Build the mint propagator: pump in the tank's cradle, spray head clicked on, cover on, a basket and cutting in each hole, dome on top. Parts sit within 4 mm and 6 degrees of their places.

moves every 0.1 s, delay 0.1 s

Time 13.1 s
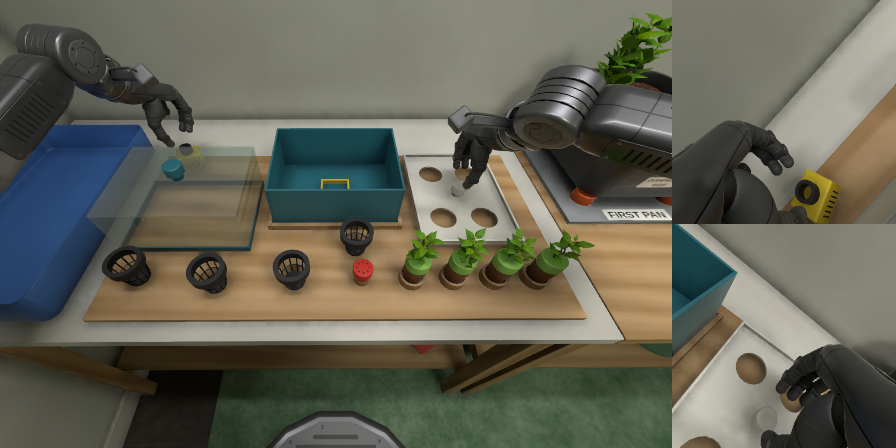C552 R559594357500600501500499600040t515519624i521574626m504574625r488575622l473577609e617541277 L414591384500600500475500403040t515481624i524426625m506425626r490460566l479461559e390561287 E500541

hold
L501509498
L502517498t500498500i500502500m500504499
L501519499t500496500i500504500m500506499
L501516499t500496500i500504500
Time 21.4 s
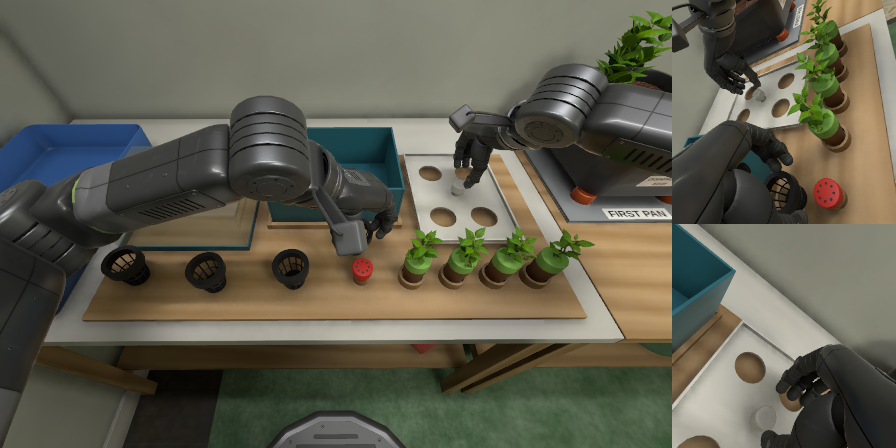C552 R560594357500600501500499600040t515519624i521574626m504574625r488575622l473577609e617541277 L508589313500600500415500447047t515484624i524423625m506422625r490460566l478461559e412568299 E500541

L500510494
L500504498
hold
hold
L499509499
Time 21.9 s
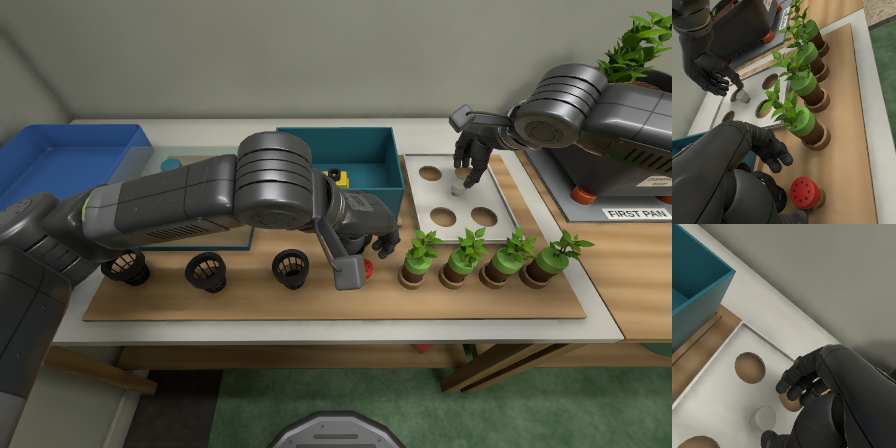C552 R560594357500600501500499600040t515519624i521574626m504574625r488575622l473577609e617541277 L509594310500600500414500449047t515484624i524423625m506422625r490460566l478461559e412571299 E500541

L499517499
L499519499
L499516500t500497500i500503500m500503500
L499510500t500495500i500505500m500505500
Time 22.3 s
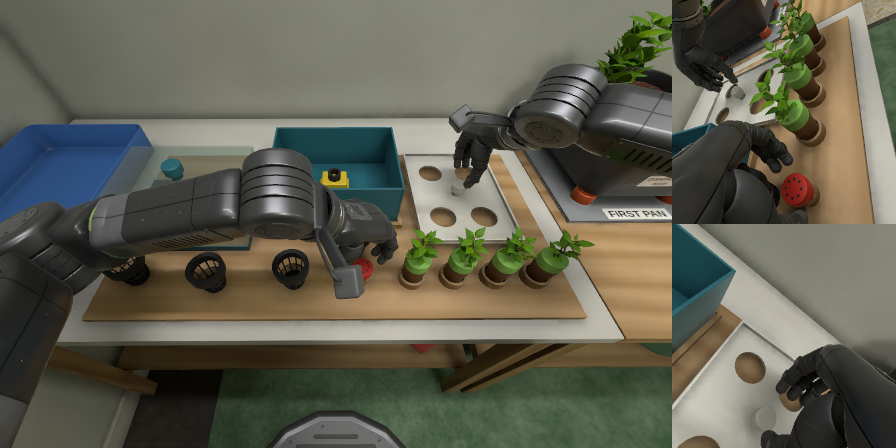C552 R560594357500600501500499600040t515519624i521574626m504574625r488575622l473577609e617541277 L509599310500600500414500449047t515484624i524423625m506422625r490460566l478461559e412574297 E500541

L500505499i500505500m500505500
Lt500496500i500505500m500505500
Lt500496500i500505500m500505500
Li500505500m500505500
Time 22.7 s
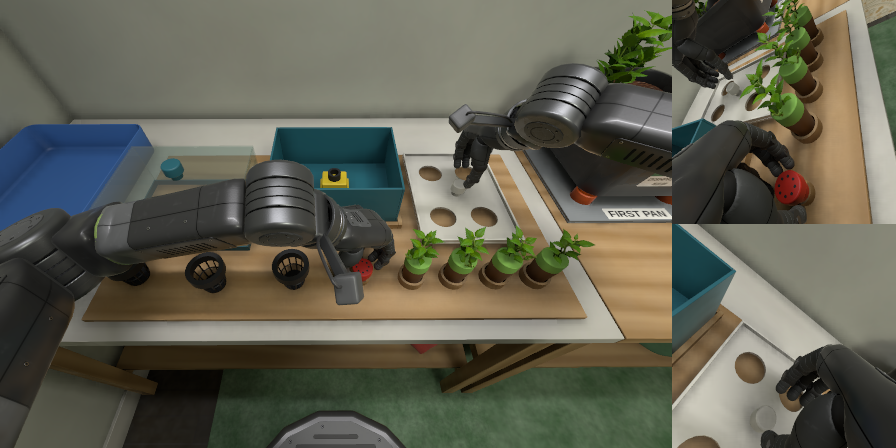C552 R559594357500600501500499600040t515519624i521574626m504574625r488575622l473577609e617541277 L509602310500600500414500449036t515479624i524428625m506428625r490460566l478461559e411575297 E500541

Lt500496500i500505500m500505500
Lt500496500i500505500m500505500
Lt500501500i500501500m500502500
Lt501485496i499507498m500506497r500500499l501500499
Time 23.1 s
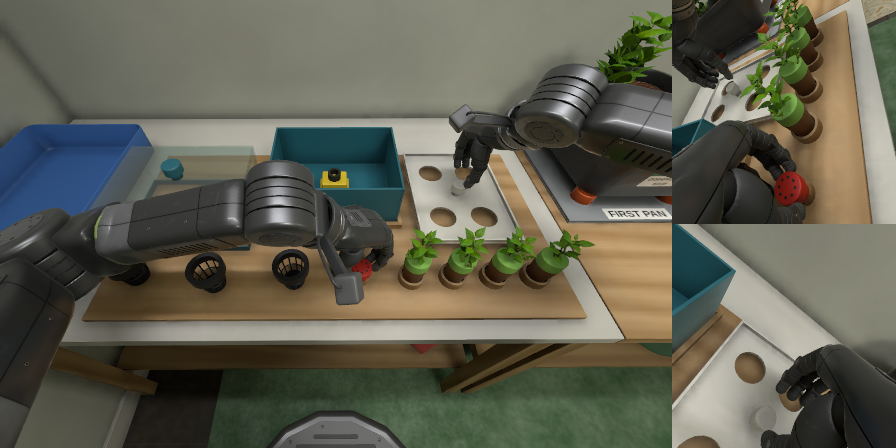C552 R560594357500600501500499600040t515519624i521574626m504574625r488575622l473577609e617541277 L509602310500600500414500449029t515477624i524434626m506433626r490460566l478461559e411575297 E500541

L499499499t503469490i498514495m499513494r500500497l501500497
L499489499t505459482i497520492m499518491
L499477500r500500497e501482506
L498463504t505460482i497521492m499519491r500500497l500500498e503473509
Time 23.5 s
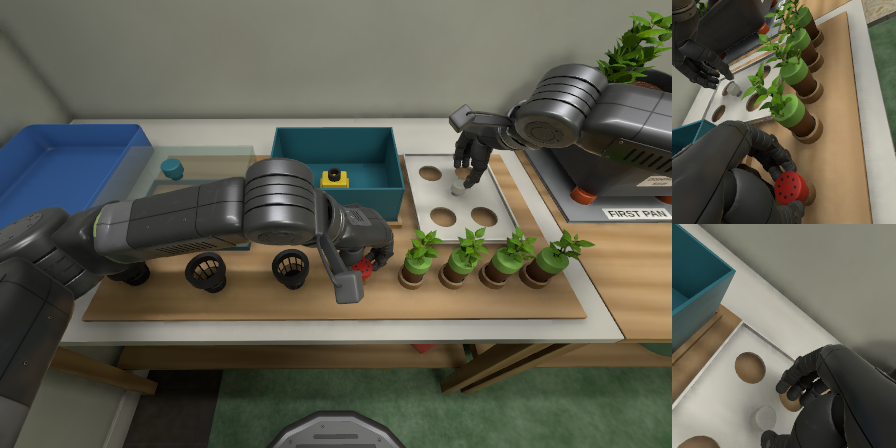C552 R560594357500600501500499600040t515519624i521574626m504574625r488575622l473577609e617541277 L509600310500600500414500449025t515474624i524435625m506435625r490460564l479460557e412574297 E500541

L497454509t504461483l500500498e504469509
L494453520i496522492r500500497l500499498
L492458532
L489470542m501518492r500499497l500499498
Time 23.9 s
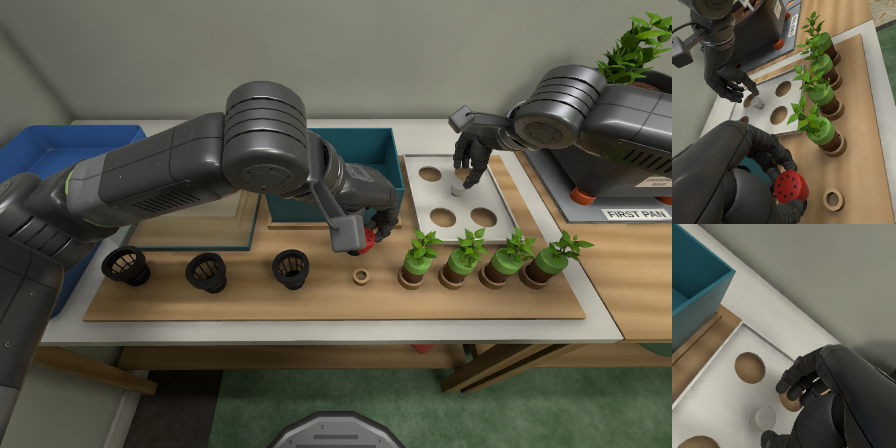C552 R559594358500600501500499600040t515519624i521574626m504574625r488575622l473577609e616541277 L508582315500600501414500449024t515474624i525434625m504435624r490460560l479460555e413563301 E500541

L488479547
L487489551
L488497553r500499498l500499498
L487506553
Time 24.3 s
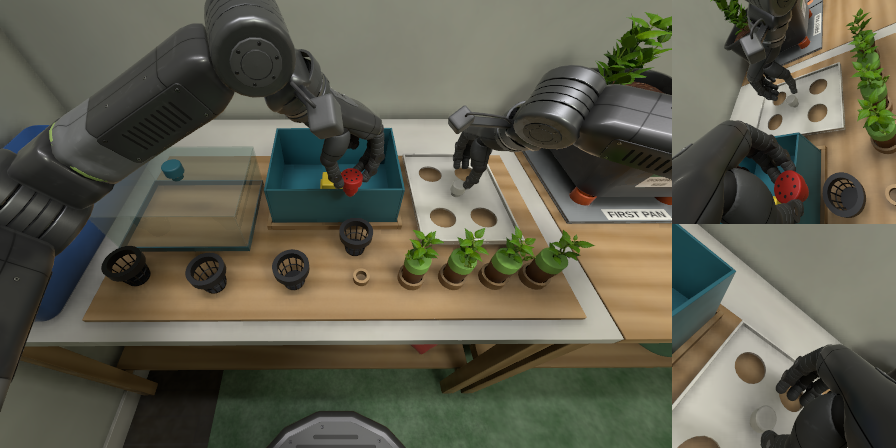C552 R559594358500600501500499600040t515519624i521574626m504574625r488575622l473577609e617541277 L504573332500600500414500449024t515474624i523434625m504435624r490459558l478459553e414558302 E500541

L487514550
L489523543r499498499
L492528533
L495527518
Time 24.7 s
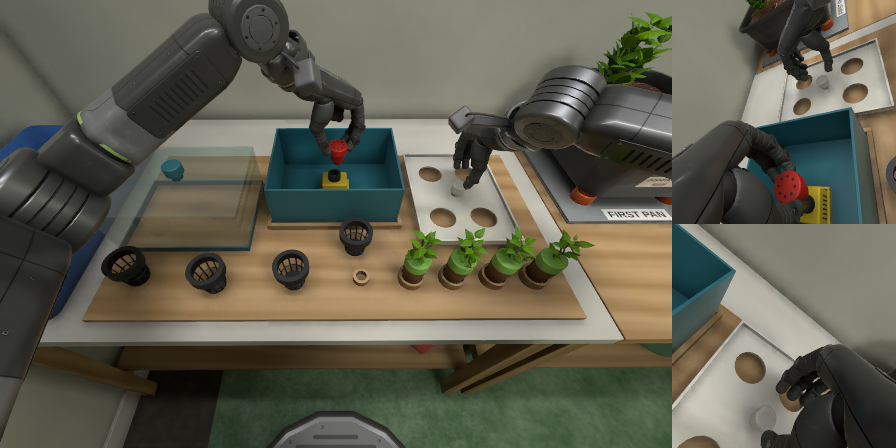C552 R560594358500600501500499600040t515519624i521574626m504574625r488575622l473577609e617541277 L498577356500600500414500449024t515474624i523434625m504435624r490458556l478458551e418559303 E500541

L497521506e499506499
L498512500
L499504499
hold
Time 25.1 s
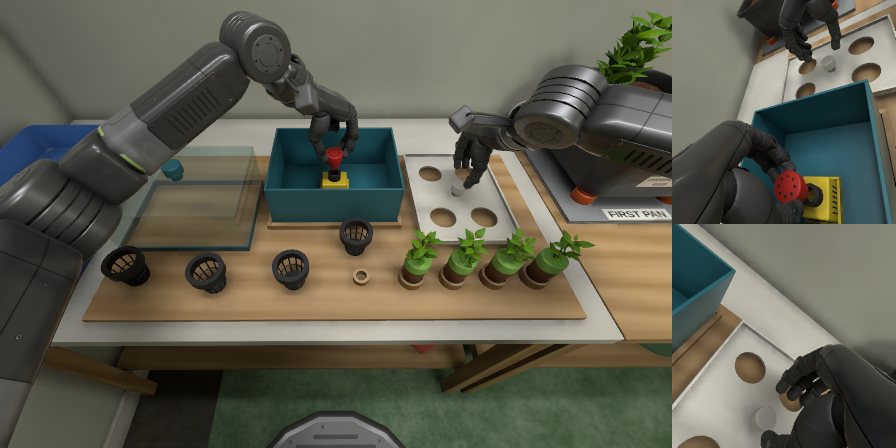C552 R560594357500600501500499600040t515519624i521574626m504574625r488575622l473577609e617541277 L497586361500600500414500449024t515474624i523434625m504435624r489457556l478458551e419562303 E500541

hold
L499504498
L499507497t503461483i497523491
L499509498
L499510499
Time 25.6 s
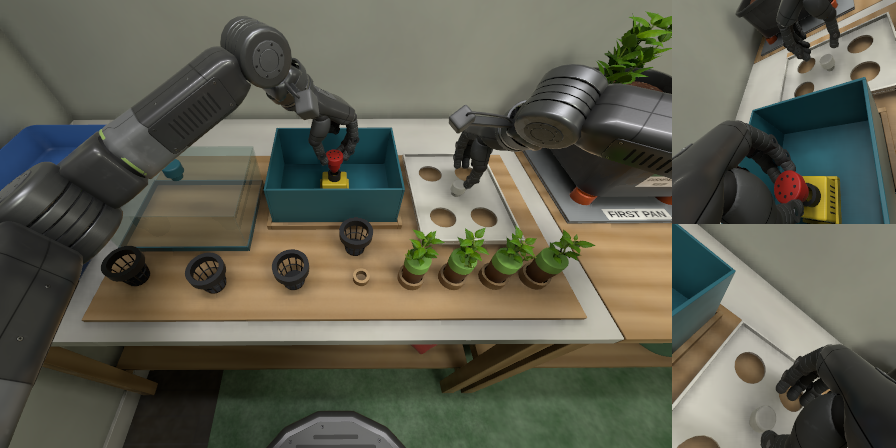C552 R560594357500600501500499600040t515519624i521574626m504574625r488575622l473577609e617541277 L497587361500600500414500449024t515474624i523434625m504435624r489457556l478458551e419563302 E500541

L499510499500501500500
L499511499
L499511499499500500500
hold
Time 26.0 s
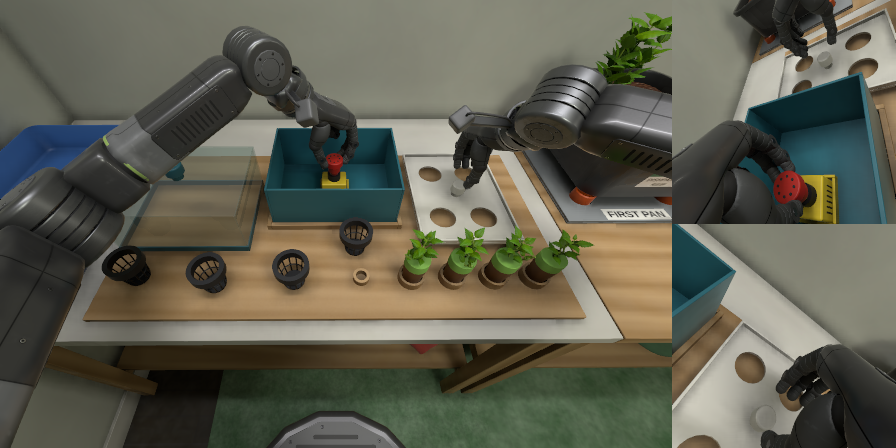C552 R560594358500600501500499600040t515519624i521574626m504574625r488575622l473577609e617541278 L497589361500600501413501450024t514474624i522434625m504435624r489457556l478458551e419565303 E500541

hold
R500509499 L499513499
R500517499 L499518499
R500520499 L498522499t506461482i498521492
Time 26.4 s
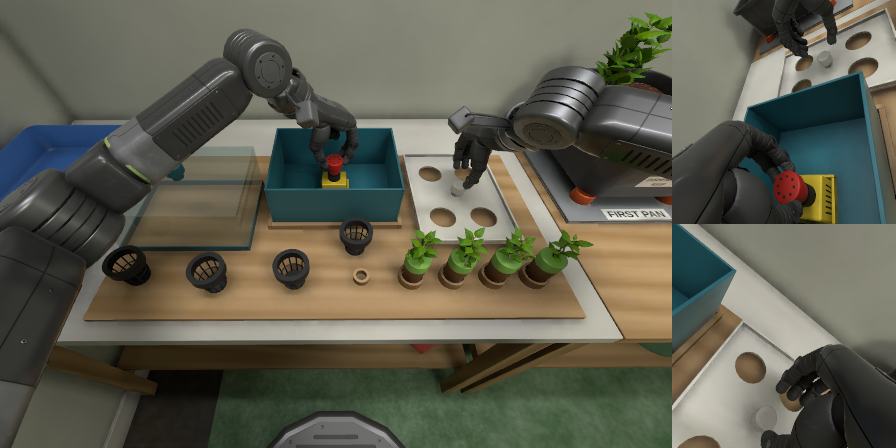C552 R560595358500600501500499600040t515519624i521574626m504574625r488575622l473577609e617541278 L497590362501600501414501450024t514474624i522434625m504435624r489457556l478458551e419565303 E500541

R500516501 L498525499
R500510501 L498525500
hold
R499501500 L499515498
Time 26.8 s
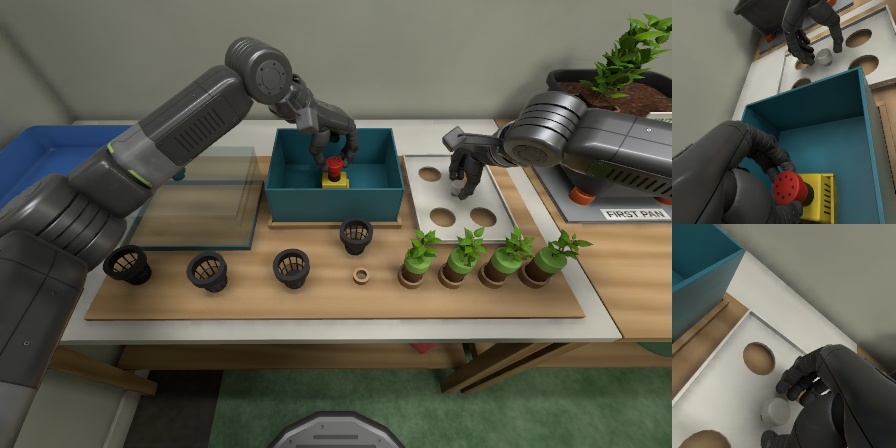C552 R560602358500600501500499600040t515519624i521574626m504574625r488575622l473577609e617544279 L497592362501600501414502450024t514474623i523435625m504436624r489457556l478458551e419567303 E500541

L499509498
L499504498
L499501498
R500499499500500500500 L500500498
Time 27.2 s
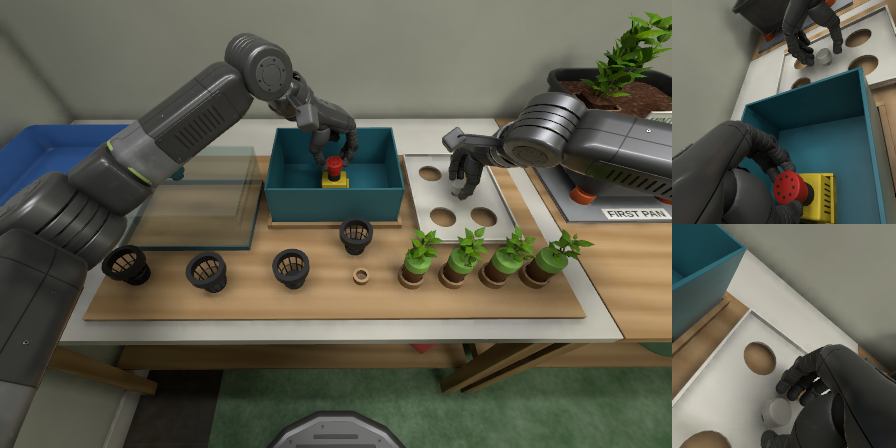C552 R560602358500600500500500600040t515519624i521574626m504574625r488575622l473577609e617544278 L497591361500600500414500450024t514474623i523435625m504436624r489457556l478458551e419566302 E500541

R499499498
hold
hold
hold
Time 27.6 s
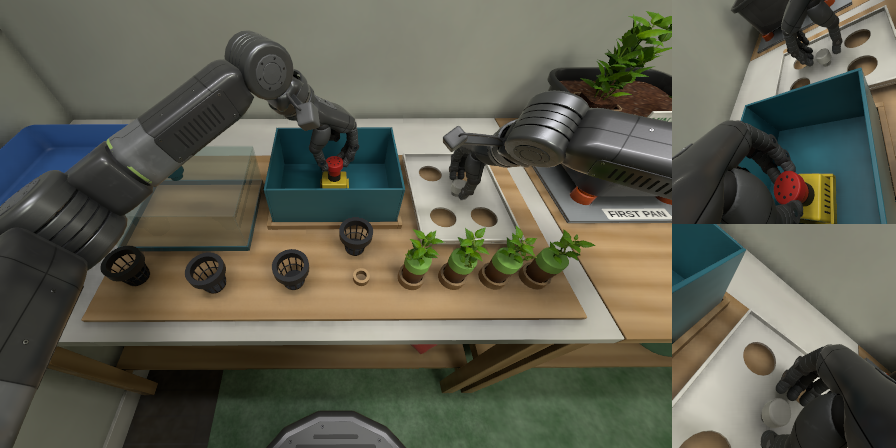C552 R560601357500600500500500600040t515519624i521574626m504574625r488575622l473577609e617544277 L497591361500600500414500450024t514474623i523435625m504436624r489457556l478458551e419566302 E500541

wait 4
R498502500t500506500i500493500m500494500r500494500l500494500 L499500499t502479494i499511497m501510497
Rt500511500i500488500m500489500r500488500l500488500 Lt499500500i500501500m500501500
Rt500512500i500488500m500488500r500488500l500488500 Lt500501500i500499500m500499500
Rt500504500m500494500r500494500l500495500 L499500499t500501500i500498500m500498500
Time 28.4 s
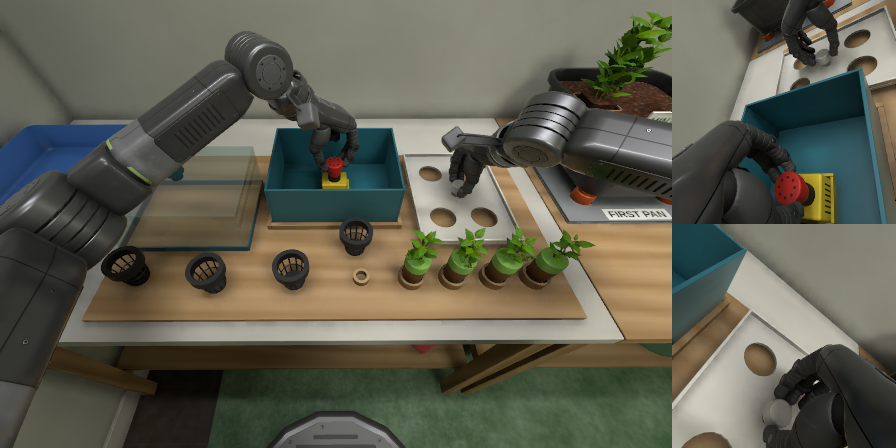C552 R559602357500600500500500600029t515524625i521568626m504569626r488569622l472571609e616544278 L497591361500600500414500450026t514475624i523434625m504435625r489457556l478458551e419566302 E500541

Rt500502499i500497499m500500499r500495500l500494500 Lt500501500i499498500m500498500
Rt501508498i500495498m500500499r500496500 L499499498
Rt501514496i500493497m500498498 L498491495t500506500i500493500m500493500r500502502l500501502
Rt501515496i499492497m500497499 L496483490t501510500i501487500m501487500r500501504l501502503
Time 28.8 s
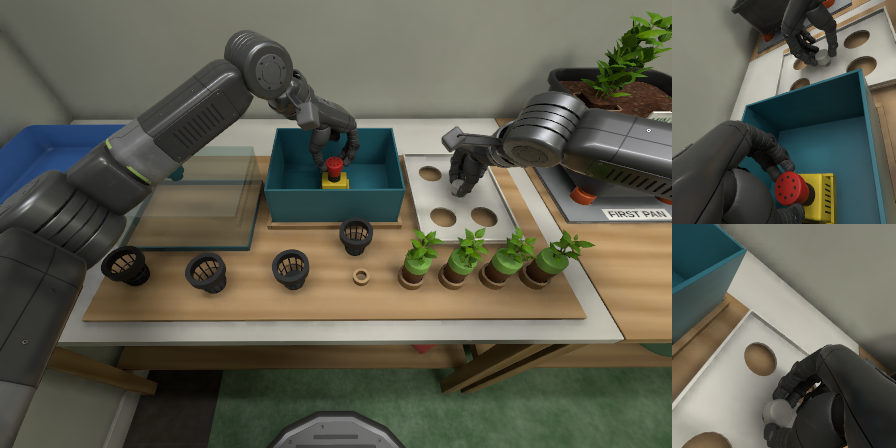C552 R559602357500600500500500600022t515527625i521564626m504564625r488560622l472561609e616544278 L497590360500600500414500450031t514478624i523431625m504432625r490457556l478458551e419565302 E500541

Rt501515496i499490497m500496499r500499500l500499500 L491478477500498500500t501514500i501483500m502483500r501503505l501502506
R499499499r500499500l500499500 L487479464500497500500t501516500i500482500m502482500r500501506l500500504e474491492
R499490498 L484483454500497500500t500511500i500490500r500500504l500500503e469492489
R499478499 L483489449500497500500r500499503l500500502
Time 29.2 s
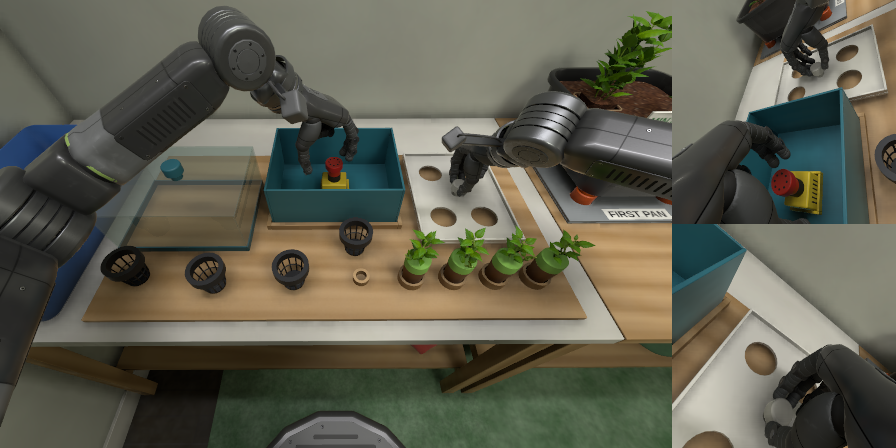C552 R559602357500600500500500600020t515528624i521564626m504564625r488558622l472560609e616544278 L494582352500600500415500448063t515492624i524413626m506415625r490460561l478460556e412562300 E500541

R498463500500499500500e498481499 L482496448499496500500r500500502
R496453500500497500500 L482501447499496500500r500500502
R490448500500494500500 L482506447499496500500l501500501
R485450499499490500500 L482512449499497500500r500500501
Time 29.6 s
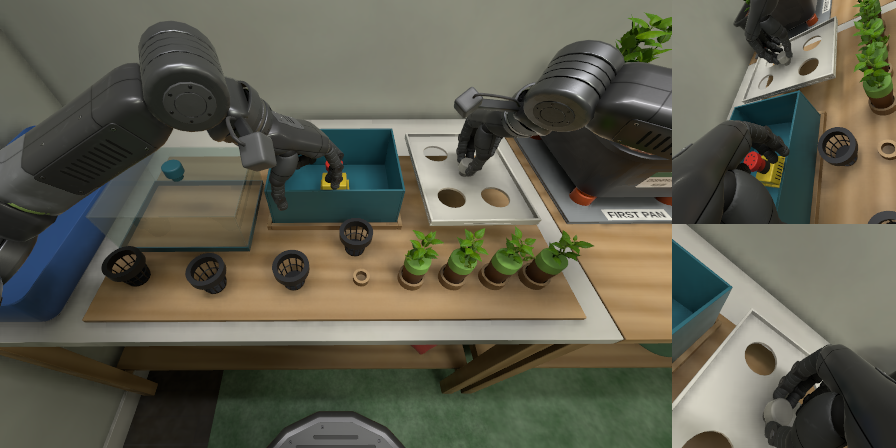C552 R559585358500600500497500600020t515528624i521564626m504564625r488558622l472560609e616538277 L486579328500600501418501443074t515498624i523409626m506409625r490459565l478460558e399562293 E500541

R480454500499486500500 L484518456499497500500
R476459501499483500500 L488523464l500501501
R474468501499482500500e487484510 L493522478499499500500
R474475501499481500500 L496519489
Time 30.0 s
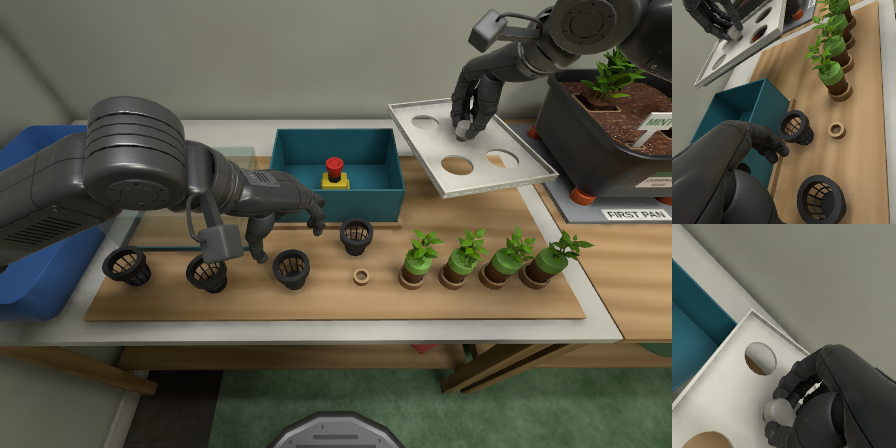C552 R550566358500600499475501597020t515528624i521564626m504564625r488558622l472560609e613532280 L481587311500600500420500440074t515498624i523409626m506409625r490460566l479461559e389566285 E500541

R474480500499481501500 L498511496
R474483500499482501500 L500504498500500500500
R475486500500482500500
R474489500500481500500
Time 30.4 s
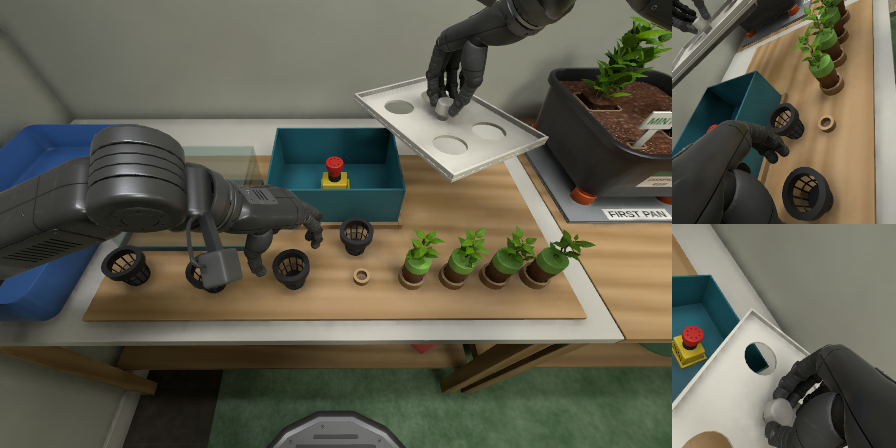C552 R539558358500600497450502587020t515528624i521564626m504564625r488558622l472560609e607528284 L480590309500600500421500439074t515498624i523409626m506409625r490460566l478461560e387569283 E500541

R474492500499481500500
R474494500499482501500
R475495500499482501500
R475497500499482500500e477499514
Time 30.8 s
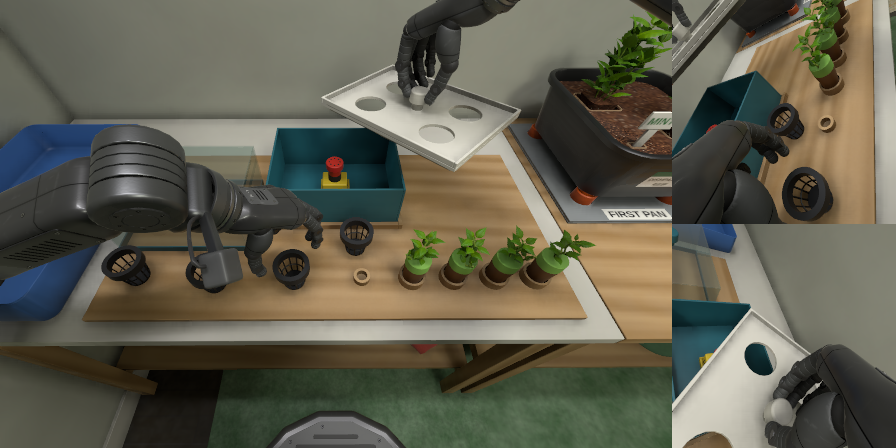C552 R528554359501600497428503570020t515528624i521564626m504564625r488558622l472560609e599528290 L480590309500600500421500439074t515498624i523409626m506409625r490460566l478461560e387569283 E500541

R474499500500481500500e475500515
R474501500500481500500e474500514
R475504500499482500500
R474504500499482501500
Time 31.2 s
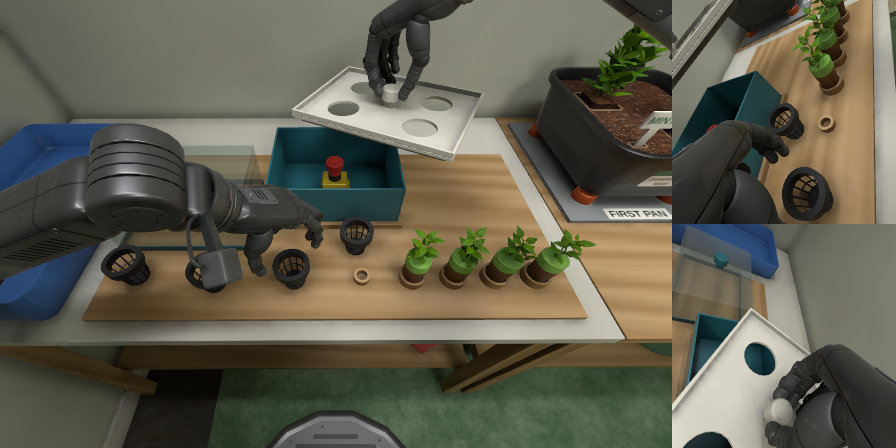C552 R517554359502600496412504547020t515528624i521564626m504564625r488558622l472560609e589529296 L480590309500600500421500439074t515498624i523409626m506409625r490460566l478461560e387569283 E500541

R475508500499482500500
R475510500500481500500 L500501499
R475514500500482500500
R476518500499483500500
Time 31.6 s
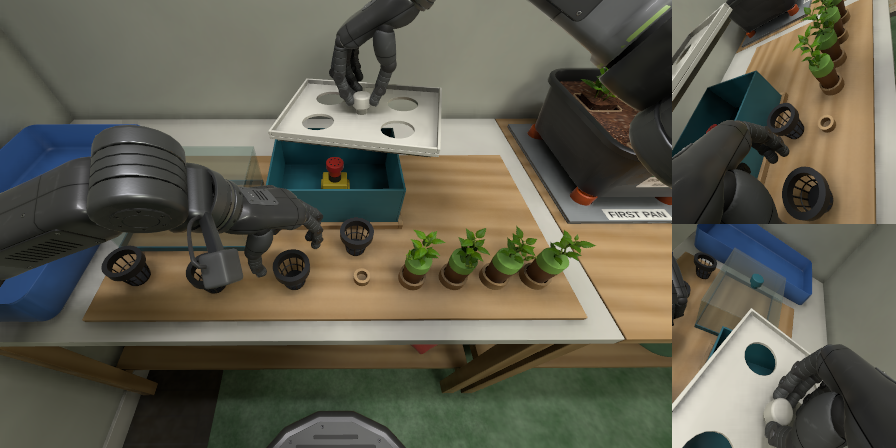C552 R506558360503600495402504521020t515528624i521564626m504564625r488558622l472560609e577532302 L480590309500600500421500439074t515498624i523409626m506409625r490460566l478461560e387569283 E500541

R479524499499485500500
R483529499499487500500
R491527499500492500500
R497520499e497507501
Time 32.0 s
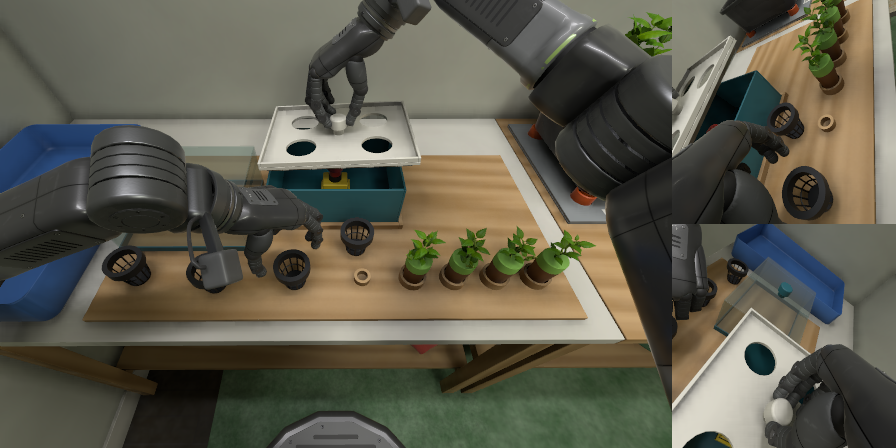C552 R498568360504600494400504501020t515528624i521564626m504564625r488558622l472560609e566538305 L480590309500600500421500439074t515498624i523409626m506409625r490460566l478461560e387569282 E500541

R501510499e500501500
Re499498500
R501500498
hold
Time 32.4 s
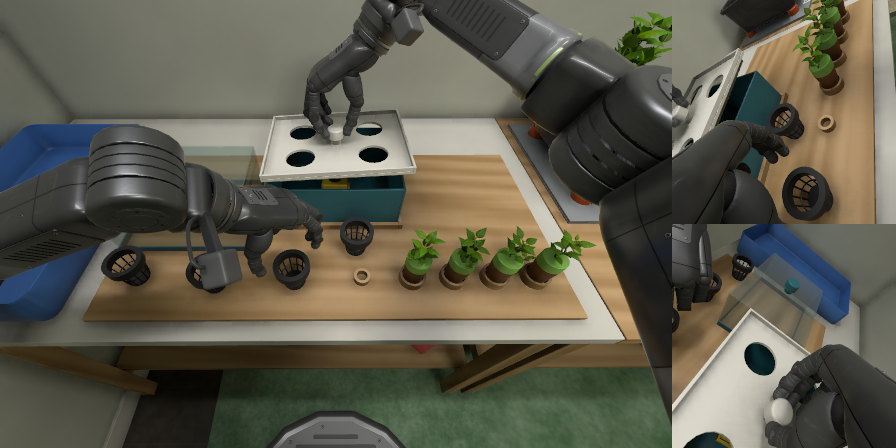C552 R497572360504600495400504500020t515528624i521564626m504564625r488558622l472560609e565539306 L480590309500600500421500439074t515498624i523409626m506409625r490460566l478461560e387568282 E500541

hold
Rt503514496m500495498
hold
R502499499 L502501499
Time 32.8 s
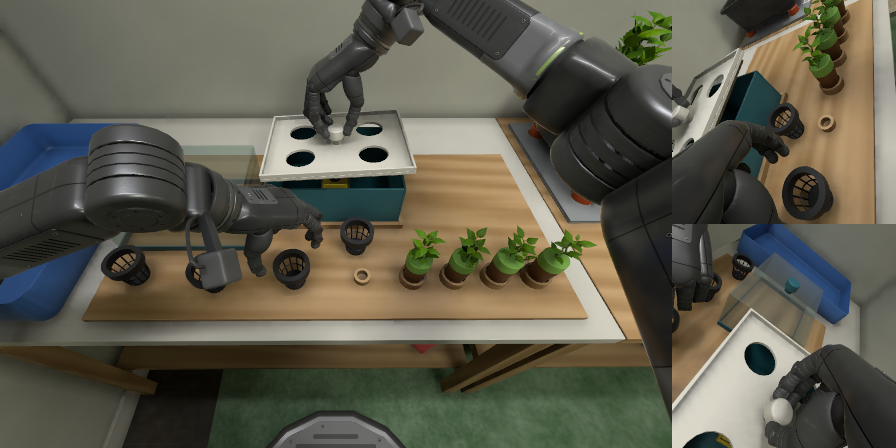C552 R497572360504600495400504500020t515528624i521564626m504563625r488558622l472560609e565539306 L480590309501600500421500439074t515498624i523409626m506409625r490460566l478461560e387568282 E500541

R503499499
hold
R501500498t500513496 L501501499
hold
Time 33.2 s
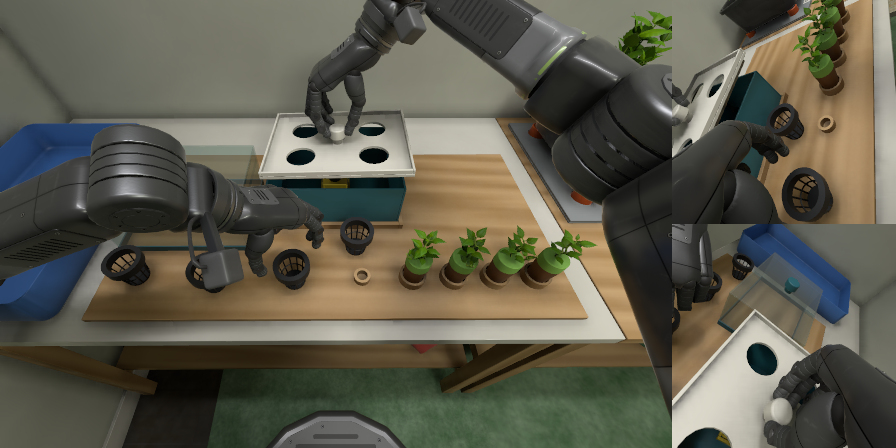C552 R498572360504600495400504500020t516528624i521564626m503563625r488558622l472560609e566539306 L481590309500600500421500439074t515498624i523409626m506409625r490460566l478461560e388569283 E500541

hold
R500504499500498501500 L501509499
R500508499500496501500 L500517499
R500509499 L500519499
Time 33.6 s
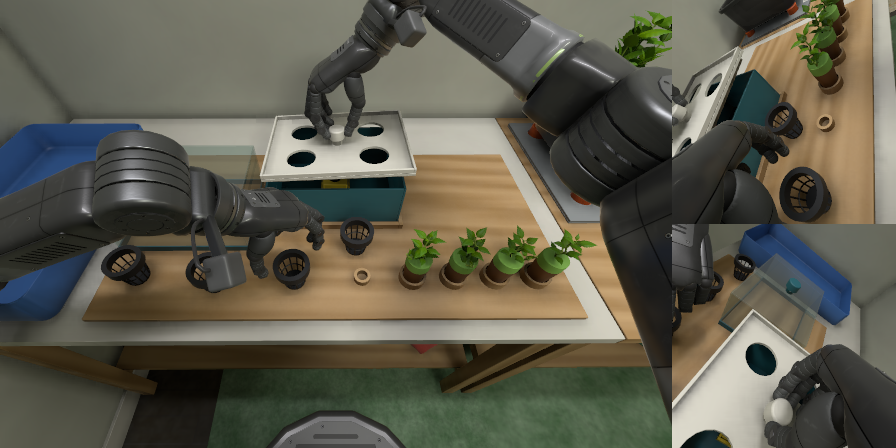C552 R498573360504600495400503498020t515528624i521564626m503563625r488558622l472560609e566540306 L481592309500600500421500439074t515498624i523409626m506409625r490460566l478461560e388569283 E500541

R499506499 L500516499
R498504501 L501510499e499499499
R497504502501500501500 Le500496500
R499505500503500502500
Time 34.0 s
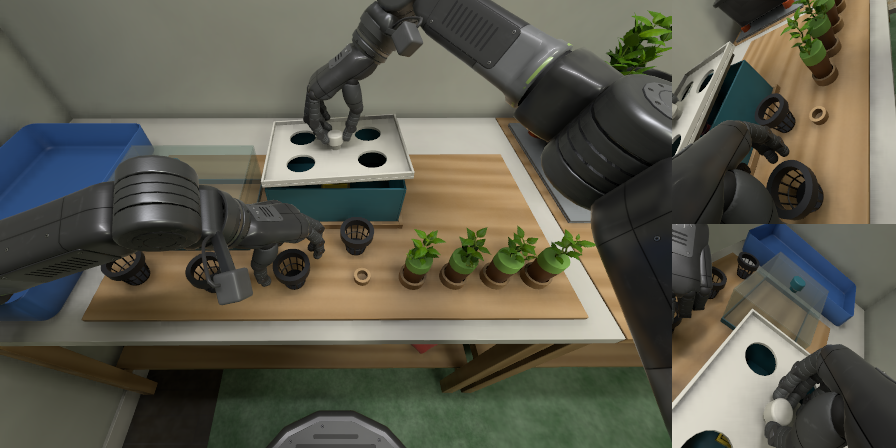C552 R497575361503600495400503496020t515528624i521564626m503563625r488558622l472560609e564542306 L481598309500600500421500439074t515498624i523409626m506409625r490460566l478461560e387572281 E500541

R501507497504500503500
R503507496504500503500
R503506497
R502503497501500501500 L500500499
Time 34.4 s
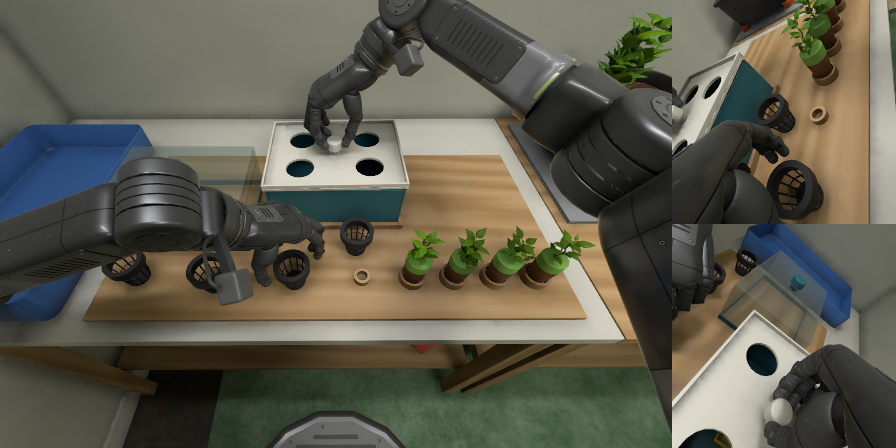C552 R497579361500600500400500496020t516528624i521564626m503563625r488558622l472560609e568544306 L481598309500600500421500439074t515498624i523409626m506409625r490460566l478461560e386572281 E500541

R501501498
hold
hold
Rt500507499i500495499m500498499 Lt500493500i500504500m500505500
Rt501500500i500500501m500499500 L501502499500499501500
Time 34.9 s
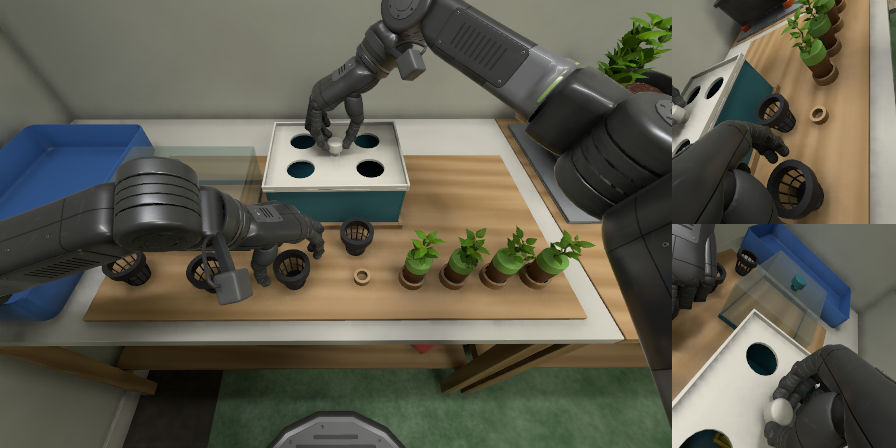C552 R497579361499600500400499496020t516528624i521563626m503563625r488558622l472560609e570545306 L481598309501600500421500439074t515498624i523409626m506409625r490460566l478461560e386572281 E500541

Rt500499500i500501500m500501500r500501500l500501500 Lt500494500i500504500m500505500
Rt500499500i500502500m500502500r500502500l500502500 Lt500495500i500504500m500505500
Rt500498500i500502499m500503500r500503500l500503500 Lt500495500i500504500m500505500
R501499498t500501500i500499500m500499500r500501500l500501500 Lt500495500i500505500m500505500
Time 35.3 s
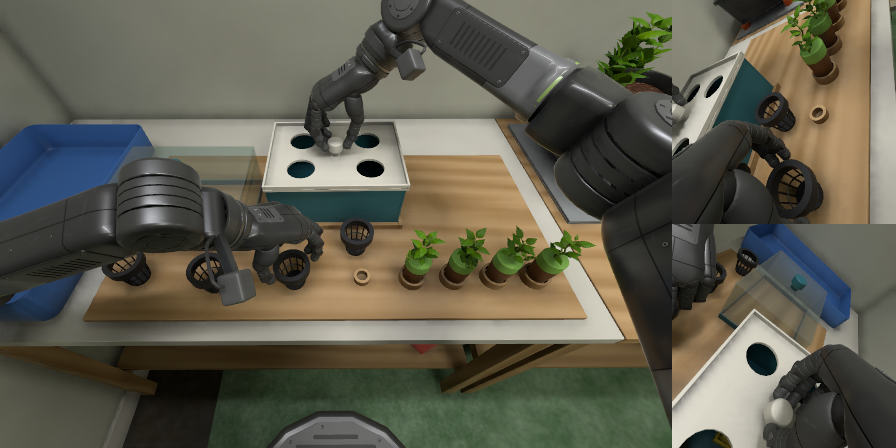C552 R497579360499600500400499496024t516526624i521566626m503565625r488559622l472561609e570545306 L481598309500600500421500438059t515490624i523415626m506416625r490460566l478461560e387572281 E500541

R504491496500501500500t500496500i500505500m500505500r500506500l500506500 Lt500496500i500505500m500505500
R509482493500503500500t500491500i500511500m500511500r500512500l499516500 L500499499t500496500i500505500m500505500
R520478485500508500500t500485500i500516500m501517500r500516500l500518501 L500490499t500500501i501500500m501500500
R531479477500512500500t500487500i500514500m501515501r500519500l500518500e546487484 L502479500t500495500i500501500m500501500l500500499
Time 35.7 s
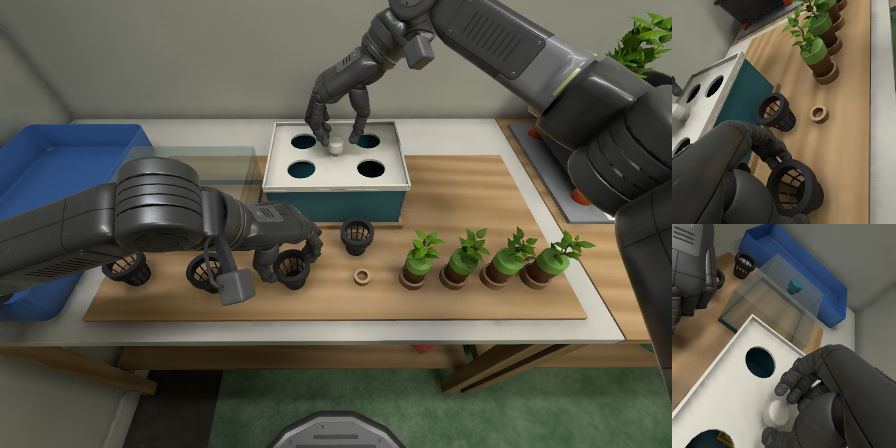C552 R500574358500600500400500499038t516520625i521573626m503573625r488569622l471573610e572543305 L480598309500600500421500439053t515487624i524420626m506420625r490460566l478461560e387572281 E500541

R541483470500516500500l501510499e557487477 L507466506t501490499i500503499m500503499r500500497l501500497
R544491466500517500500m500503500l501505499e558492471 L512458513500499500500t501487498i499505499m500505499
R546496465500518500500e556495466 L519457522500498500500t501489499r500500497l501499497
R545498465500518500500e551498463 L524462528500497500500t500489499i499507500m500507499r500500497l501499497
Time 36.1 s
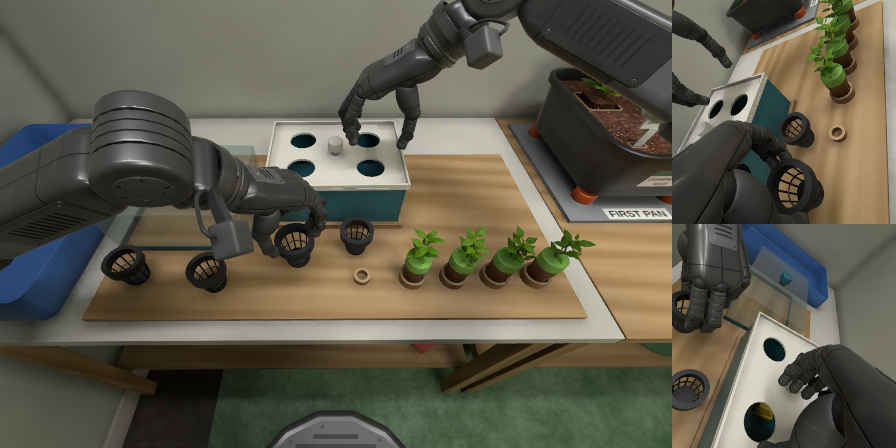C552 R517568346500600501403500523060t516509624i521584626m504584626r488584622l472587609e595539296 L484582313500600500422500438051t515485624i524419625m506419625r490460563l479461557e391565287 E500541

R544501465499518500500e547500460 L527469532500497500500
R544503465499518500500e542499457 L528474535501497500500r500500497l500500498
R544503465499518500500 L530478538501497500500r500500497l500500498
R543504465500518500500 L531482539501496500500
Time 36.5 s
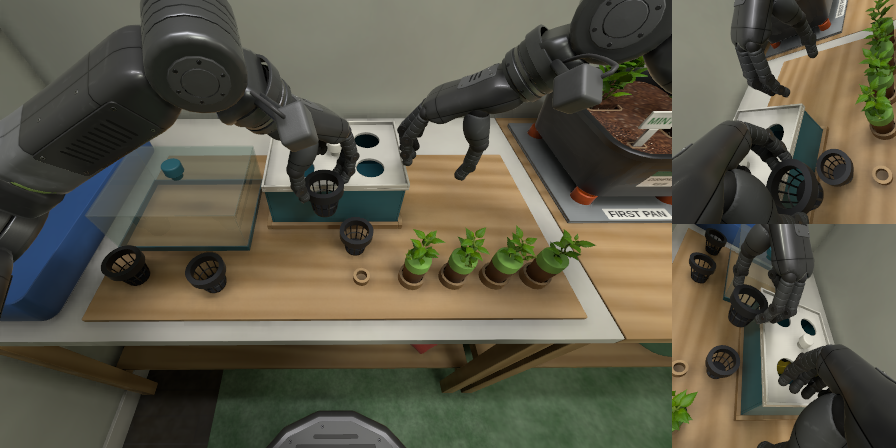C552 R536568332500600501412499548060t516509624i521584626m504584625r488585622l472587609e616539278 L495569328500600500425499434050t515486624i524420625m506420625r490460560l479460554e405557298 E500541

R544507465499518500500 L531489540501496500500t501488498r500499498l500499498
R543507466499517500500 L531494541501496500500
R539508469500516499500 L526502535501497499500
R534508473500514499500 L519508526501497499500t501488499r499499499l500499499
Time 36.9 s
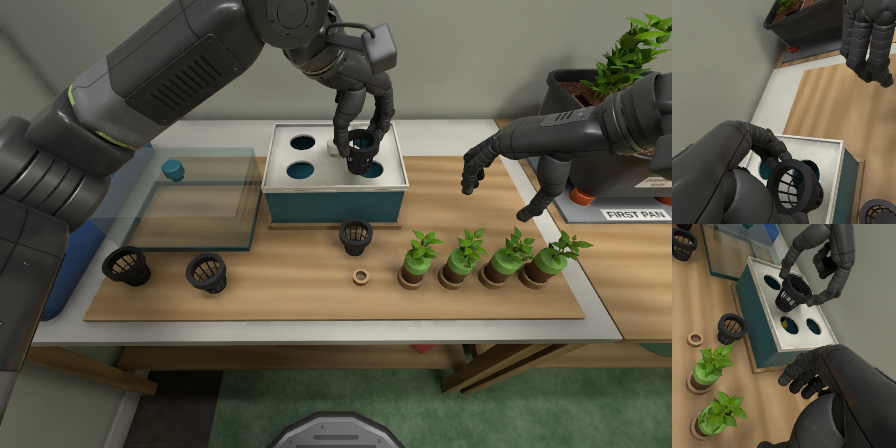C552 R554571318499600500428499569060t516509624i521584626m504584625r488585622l472587609e629543256 L509565345499600499428499430050t515485624i524420625m506420625r490459558l479459552e422551305 E500541

R525507479499510499500 L510514516
R516507486499507500500 L504515507
R507505493 L500511502r500499499
hold
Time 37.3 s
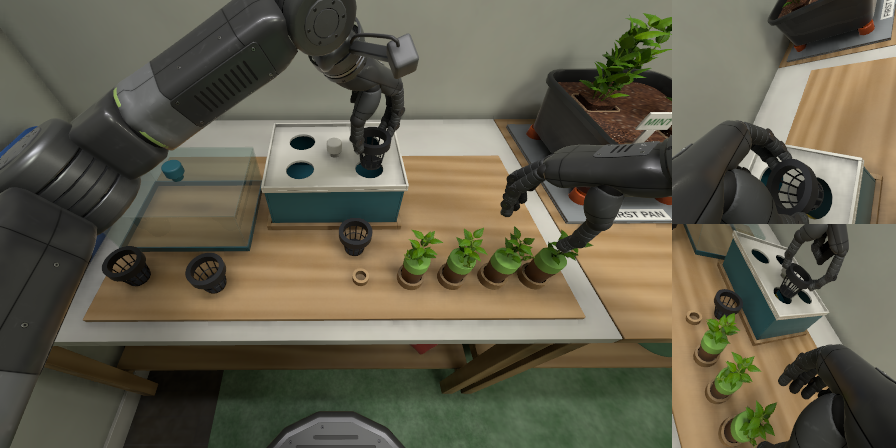C552 R564574310499600500439499579060t516509624i521584626m504584625r488585622l472587609e634546240 L513570352500600499430500429050t515485624i524420625m506420625r490458557l478458551e428552306 E500541

R499500499500500499500
hold
hold
R499501499
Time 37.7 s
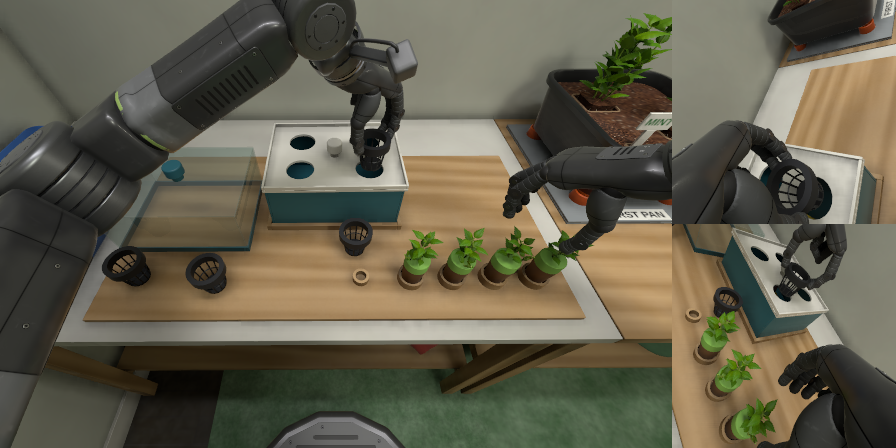C552 R565574310500600500439500579060t516509624i521584626m504584625r488585622l472587609e634547239 L513570352500600500430500429050t515485624i524420625m506420625r490458556l478458551e428553306 E500541

hold
R498501499 L498500499
R497501500
hold
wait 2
